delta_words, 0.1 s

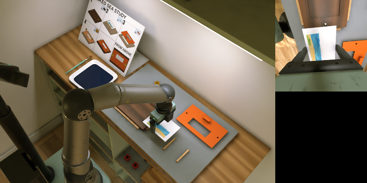R 106 1109 671, 0 100 0, 73 0 69, 99. Base. Camera 1203, 0 79 61, 100 0 0

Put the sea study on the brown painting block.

R left 33 away 47 tipaway 0 close 10 B500500500
